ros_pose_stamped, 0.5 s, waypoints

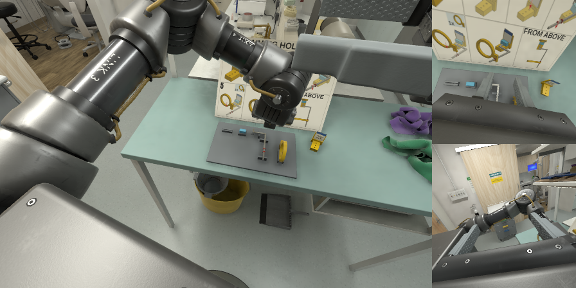R 318 23 491, 5 100 -7, 100 -5 0, 110. L 634 66 119, 69 5 -72, 9 -100 1, 43. Camera 120 32 549, 59 27 -76, 42 -91 0
right_pose: {position: {x: 0.3180, y: 0.0234, z: 0.4911}, orientation: {x: -0.529, y: -0.504, z: -0.494, w: 0.471}}
right_gripper: {position: 0.1100}
left_pose: {position: {x: 0.6336, y: 0.0659, z: 0.1192}, orientation: {x: -0.927, y: -0.042, z: -0.373, w: 0.011}}
left_gripper: {position: 0.0428}

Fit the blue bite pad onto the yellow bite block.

right_pose: {position: {x: 0.3184, y: 0.0239, z: 0.4909}, orientation: {x: -0.529, y: -0.504, z: -0.494, w: 0.471}}
left_pose: {position: {x: 0.6116, y: 0.1500, z: 0.0813}, orientation: {x: -0.929, y: -0.090, z: -0.357, w: 0.034}}
